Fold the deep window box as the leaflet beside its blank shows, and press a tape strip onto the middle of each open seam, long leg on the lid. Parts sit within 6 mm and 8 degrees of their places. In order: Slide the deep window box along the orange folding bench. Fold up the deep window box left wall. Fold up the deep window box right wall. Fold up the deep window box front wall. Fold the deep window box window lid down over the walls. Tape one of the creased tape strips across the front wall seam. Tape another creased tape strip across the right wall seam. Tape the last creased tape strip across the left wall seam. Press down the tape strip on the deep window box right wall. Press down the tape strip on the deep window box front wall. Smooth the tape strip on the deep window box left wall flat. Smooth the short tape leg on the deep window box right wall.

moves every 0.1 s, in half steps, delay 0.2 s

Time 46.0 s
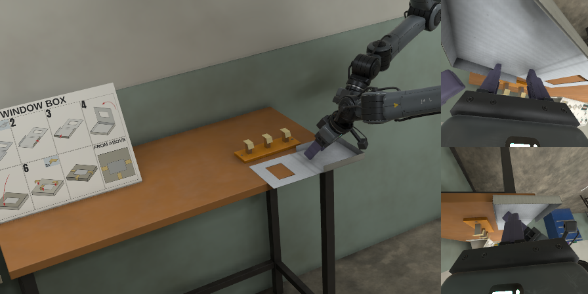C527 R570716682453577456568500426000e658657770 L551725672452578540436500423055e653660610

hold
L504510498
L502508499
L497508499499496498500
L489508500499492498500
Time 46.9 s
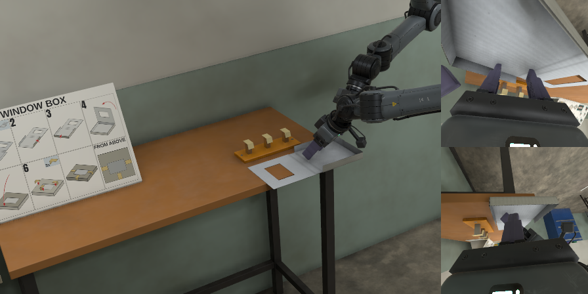C527 R571716682453576456568500426000e658657770 L549725673450578537440500420054e652659612

L480508505500488500500
L485508505500490500500
L490508502
hold
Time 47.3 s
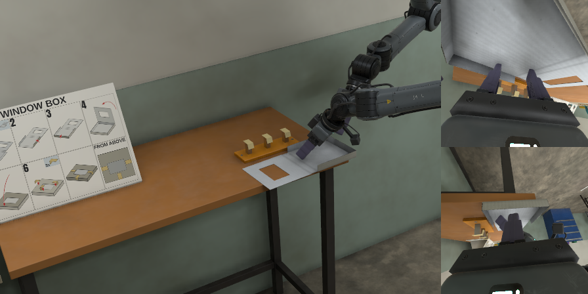C527 R570716682453577456568500426000e658657770 L544725674447579532448500415055e649658616

hold
hold
R500498500500500500540 L502478495500500500531
R497498499500500500540 L507450486
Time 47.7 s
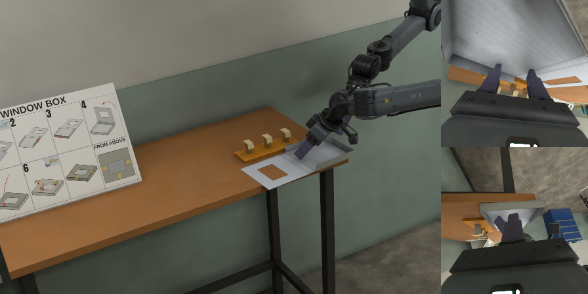C527 R570716682453577456568500426000e658657770 L543725674447579531450500413055e649658618

R480500489500504500540 L513436459
R460502479500508500540 L521444429
R441500465500510500540 L526464405
R429500459500514500535 L529488397498502501500
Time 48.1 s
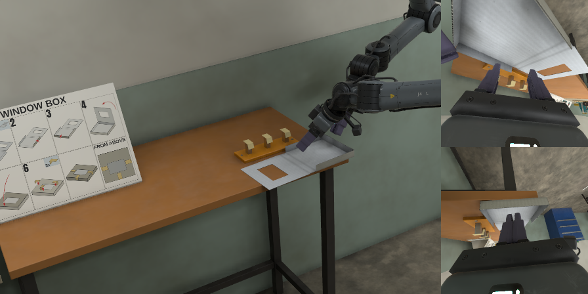C527 R567716681452577457566500425012e657658769 L545715668447579531450500413066e652659613

R425500459500516500500 L521506405494510505500
R423500460500516500500 L512516420486520508500
R421500461502514499500 L503520444478532514500
R424506462500514500500 L498522461471542519500
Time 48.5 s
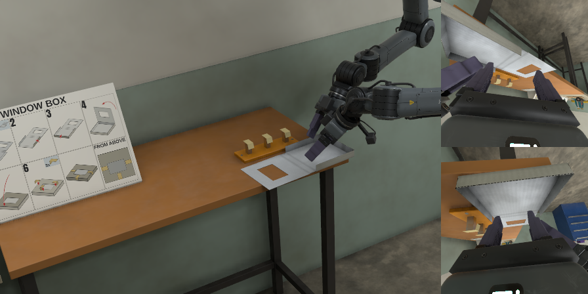C527 R552716672448576463558500418054e648665756 L550713647446578530446495416086e660661601

R434528466500510500500 L496526467468546521500
R448546473 L497530469468546521500
R473548488501502502500 L495530469468546521500
R496538500 L493530470468546521500
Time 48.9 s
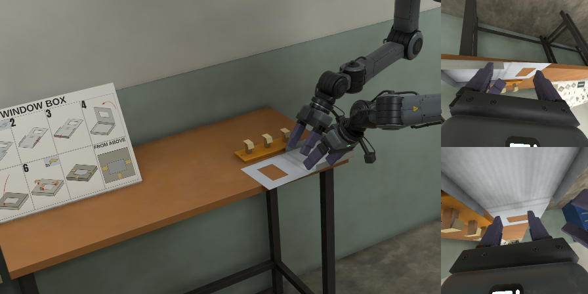C527 R536720664445577467551500414054e635670743 L550718638445577531425470441086e660657590

R506522504500500500500 L494530472466546522500
L494530472466546522500
L495530469468546521500
L496532471467546519500
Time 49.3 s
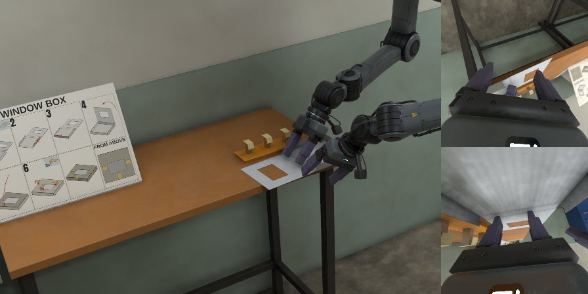C527 R534725663444576467550500414054e632670740 L548724632443576531418446481086e657652584

L495532474468546521500
L493534484470544520500
L488556503478530514500
L481572526488516508500
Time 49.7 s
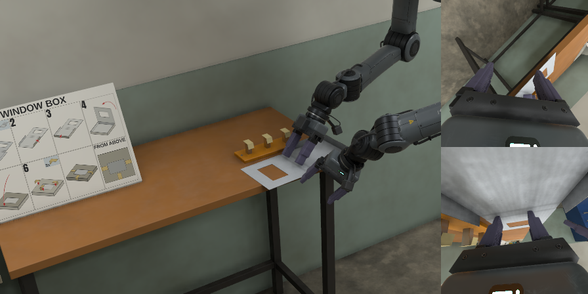C527 R534725663444576467550500414054e632671740 L546732626442575533429434524086e652648581

L480550539
R506514504 L482514539
L489498525
L494494516
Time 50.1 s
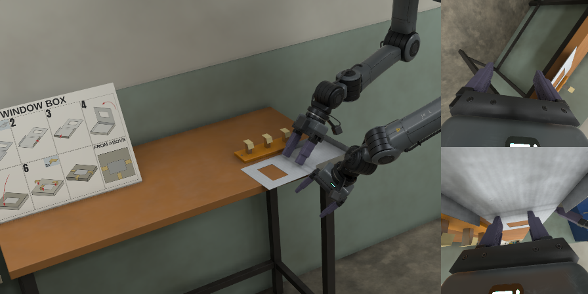C527 R534725663443576467550500414054e632671740 L542743631442574534436433537086e644648593

L495492509
L493490508
L488488508
L485486507
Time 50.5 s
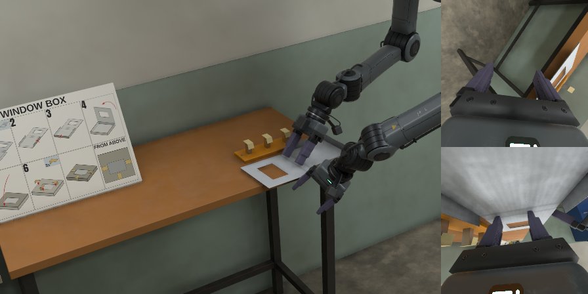C527 R534725663443576467550500414054e632671740 L541742634442574533435433537085e642648596

L488482503
L489476500
L492470501
L495466502
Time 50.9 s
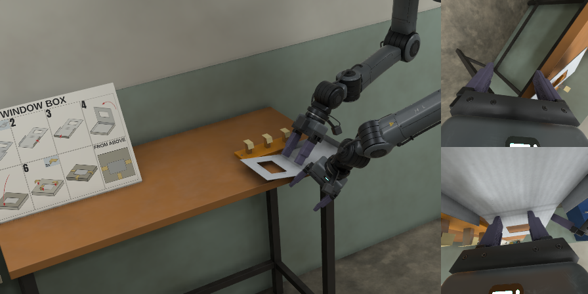C527 R533725663443575468549500413054e632671740 L538739634442574533436433537085e641647595

L500462504
L503460507
L501472506
hold
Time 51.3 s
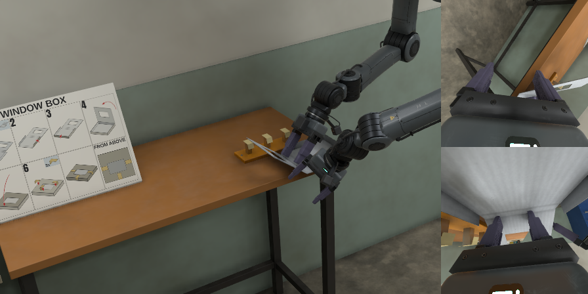C527 R533725663443575468549500413054e632671740 L538732634442575533435433537085e642646591

hold
hold
L487518501500506500500
L478538499500510500500
L487542506502508499500
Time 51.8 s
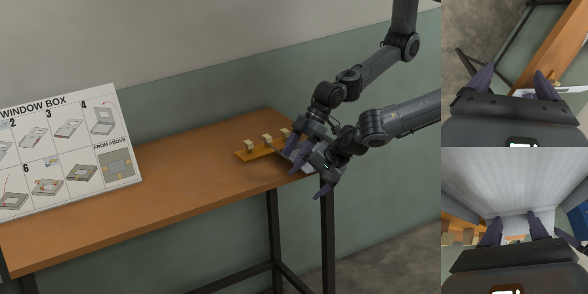C527 R533725663443575468549500413054e632671740 L538730634442575533435433537085e643645589

R512512501 L503536512
R509498500501504497500 L510524513500502500500
R511484504501508497500
R531472515498506501500
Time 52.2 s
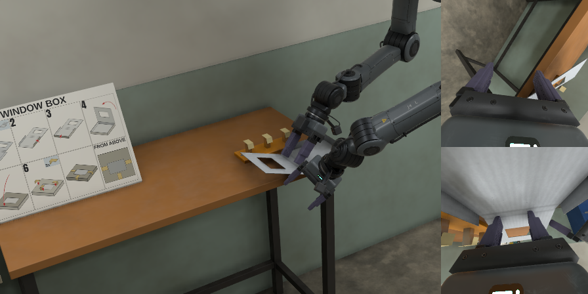C527 R533725663443576468549500413054e632671740 L535738633443574536437433539086e637645598

R556472532496500506500
R571488545492496517500
R568500549486494528500
R559512544482494532500
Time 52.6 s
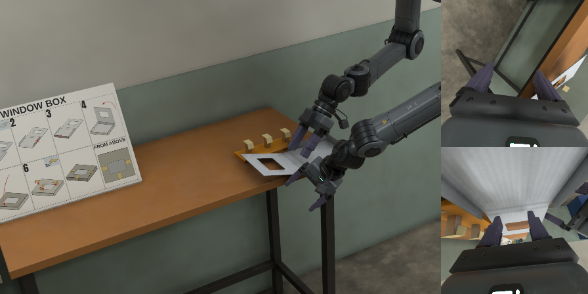C527 R540720666441575469546500411054e638670745 L536739634444574536437433540086e637645599

R549520535482494532500
R529526522489496520500
R513528510
R503516501
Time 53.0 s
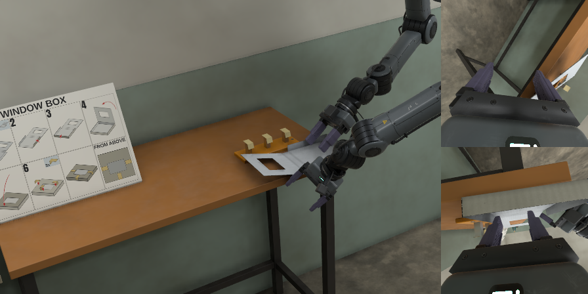C527 R553722676428556459550500413054e652663760 L536739634444574536437433540086e637645599

R505514502
R508514503501500497500
R506514504
hold
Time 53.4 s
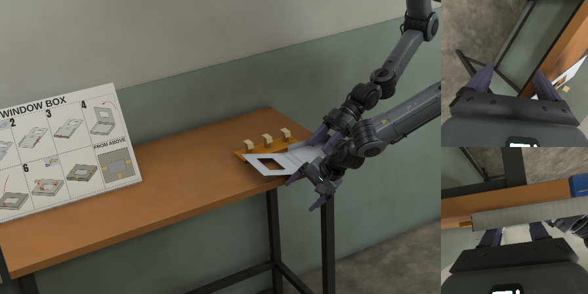C527 R554724677426552457551500414054e653663761 L536739634444574536437433540086e637645599

R505512502
R504500500
R504490500
R497486508
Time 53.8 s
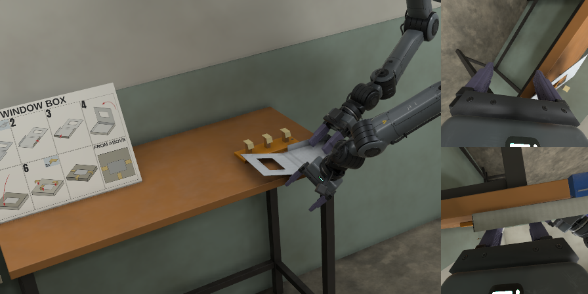C527 R554724677426551457551500414054e653663761 L536739634444574536437433540086e637645599

R493492518
R493498518
R495500513
L500500500
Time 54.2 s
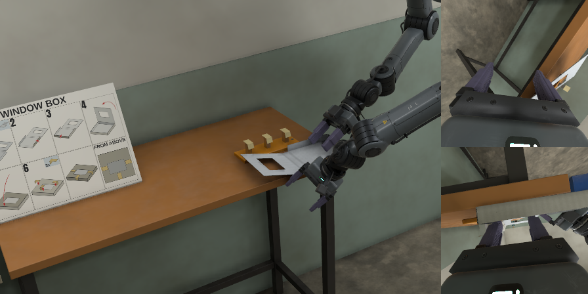C527 R554722679427553457551500414054e653661764 L536739634444574536437433540086e637645599

hold
R504502489
R509506481500502500500
R511514484
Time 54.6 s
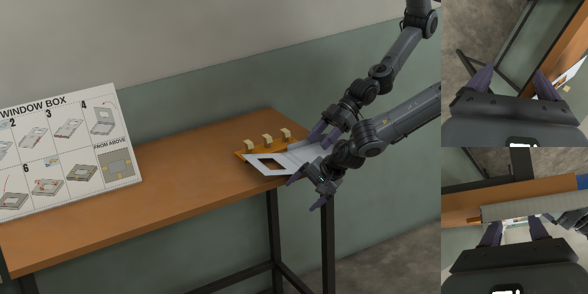C527 R554722680427553457551500414054e653661764 L536739634444574536437433540086e637645599

R507522497
R503516503
R504514505
hold
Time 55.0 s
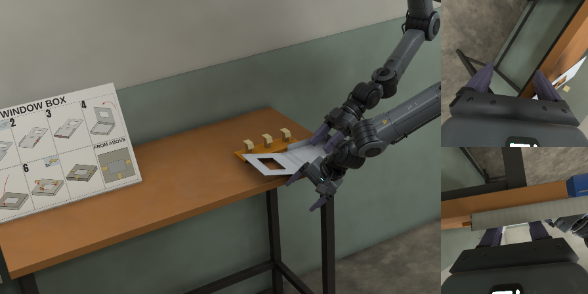C527 R555724677426552457550500413054e654662761 L536739634444574536437433540086e637645599

hold
R505514502 L505492502500504500500
L509484505500510500500
L505482502
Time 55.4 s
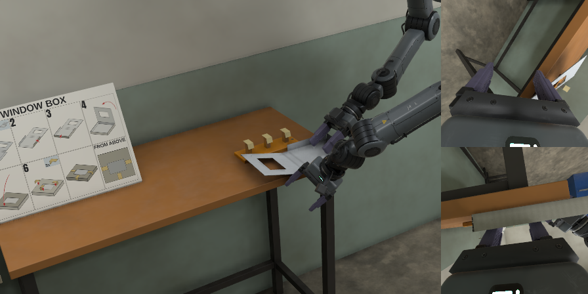C527 R555724678426551457550500413054e654662761 L536739634444574536437433540086e637645599

L499484503
L494480505
L488474508
L485456505
